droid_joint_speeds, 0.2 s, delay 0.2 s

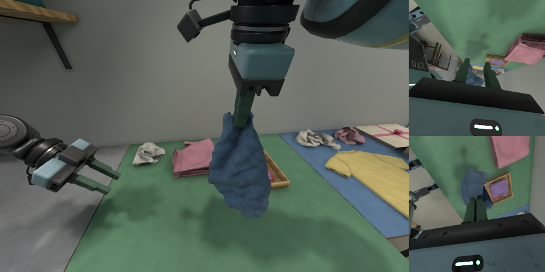R joints 153 26 -79 99 -67 108 -6, 442 -96 386, 17 -3 -99, 98 -10 17, 2. L joints 116 65 -78 107 131 -72 -61, 468 211 205, -11 -73 -67, 99 -15 1, 33. Torso joints 342. Base. Head -6 34. Camera 223 -9 501, 82 -8 -56, -10 -100 0

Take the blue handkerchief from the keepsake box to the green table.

[-0.12, -0.01, 0.14, -0.03, -0.06, -0.01, -0.71, 0.96, -0.10, 0.04, 0.05, 0.06, 0.14, 0.19, 0.02, 0.70, 0.000, 0.000, 0.000, 0.00, 0.00, 0.00]
